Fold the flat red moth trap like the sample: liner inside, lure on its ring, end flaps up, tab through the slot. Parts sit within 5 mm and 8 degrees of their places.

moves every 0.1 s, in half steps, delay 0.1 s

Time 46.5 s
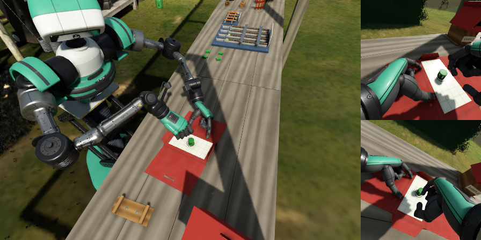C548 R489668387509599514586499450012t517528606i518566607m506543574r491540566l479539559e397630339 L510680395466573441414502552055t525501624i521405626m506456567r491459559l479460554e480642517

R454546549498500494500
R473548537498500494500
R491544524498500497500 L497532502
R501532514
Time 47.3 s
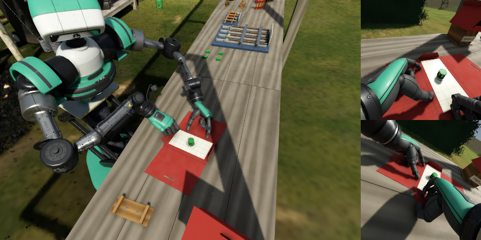C548 R479680399515598511586492449012t517528606i518566607m506543574r491540566l479539559e394638340 L509680395466573441414502551054t525499625i521404626m506456567r491459559l479460554e479642517

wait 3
R502504496
R501508494
R501510494501502502500
R502508496
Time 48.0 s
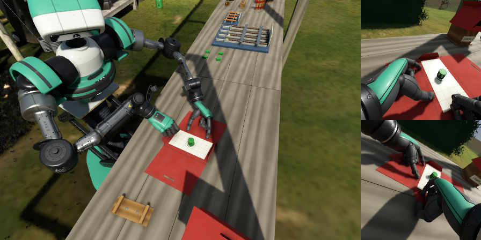C548 R478681398516598511586492449012t518528606i518566607m506543574r491540566l479539559e394638340 L509680395466573441414502552054t525499625i521404626m506456567r491459559l479460554e479642517

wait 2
R505504496
R506504495
R510504493
R510504493t499500500
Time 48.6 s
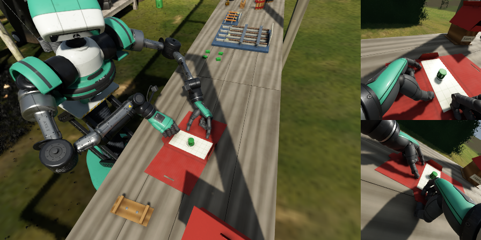C548 R479681398515598511585493448012t518528606i518566607m506543574r491540566l479539559e394638340 L509680395466573441414501552054t525499625i521404626m506456567r491459559l479460554e479642517

R510504493
R511502494
Rt499501500
R508504494t499501500
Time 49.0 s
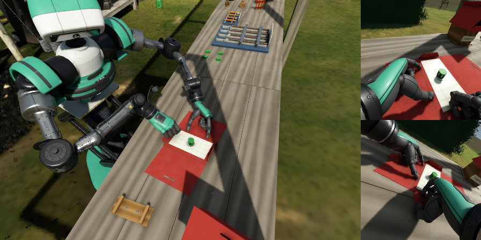C548 R479681397515598511586493449013t517527606i518566607m506543574r491540566l479539559e394638340 L509680396466573441414501552053t525498625i521403626m506456567r491459559l479460554e479642517

R508504494t499502500
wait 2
R506502495
R506500495t500503499
R506498495t500504499
R506496495
R506494495
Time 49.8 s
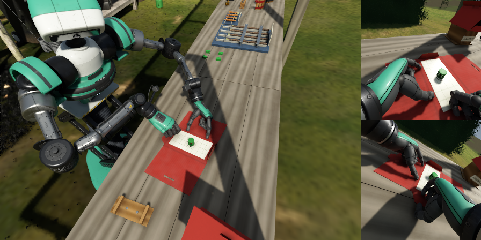C548 R480680397515598511585493449014t517526607i518566607m506543574r491540566l479539559e394638340 L509680396466573441414501552053t525498625i521404626m506456567r491459559l479460554e480642517

R506494495t500505498
R508492494
R508490494t500506498
R510490493
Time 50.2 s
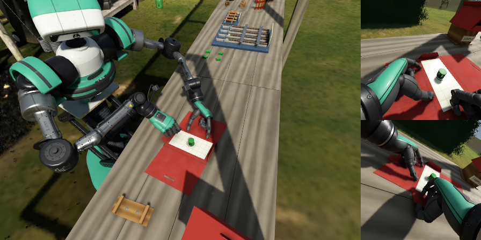C548 R480679397515598511585493449014t517526608i518566607m506543574r491540566l479539559e394638340 L509680396466573441414501552053t525498625i521404626m506456567r491459559l479460554e479642517

R514490492t500506497
R517488490t500507497
R520490487
R524496485t501508497
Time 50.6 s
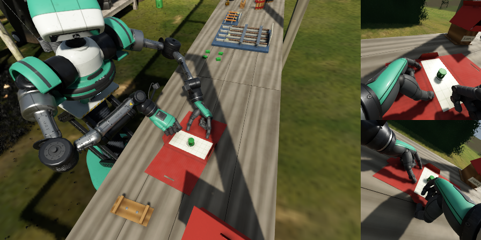C548 R481676397515598511586493449014t517526606i518566607m506543574r491540566l479539559e395637340 L509680396466573441414501552053t525498625i521403626m506456567r491459559l479460554e479642517

R524500482
R524506482500500500500
R524510485t500501500
R522512486t499499501
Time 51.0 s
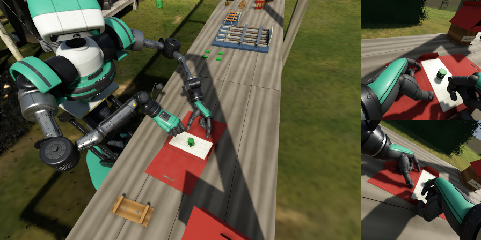C548 R485675394515598511586492449006t518534603i518566607m506543574r491540566l479539559e396636341 L509680396466573441414502552053t525498625i521404626m506456567r491459559l479460554e479642517

R520512487t499497502
R517514490t499496503
R514516492t499495503
R509516496t499495503
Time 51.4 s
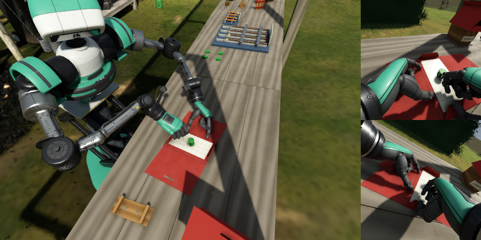C548 R489677392515598511585492449008t518532604i518566607m506543574r491540566l479539559e397636341 L509680396466573441414502552053t525498625i521404626m506456567r491459559l479460554e479642517

R508512497e502498499
R505508496t500497502
hold
hold
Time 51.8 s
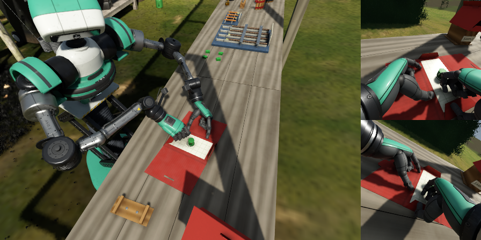C548 R490679391515598511585492449012t517528606i518566607m506543574r491540566l479539559e397636341 L509680396466573441414502552053t525498625i521404626m506456567r491459559l479460554e480642517

hold
Rt500498501
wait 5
Rt499498501
hold
hold
hold
Rt500499501
hold
hold
hold
R500498500 L496522498
R497488502t500499500 L495512494t493495501i498509501m500499499r499499499l500499499
R495480504t500500499 L496502491t493498501i498506501m500500501r499500501l500499500
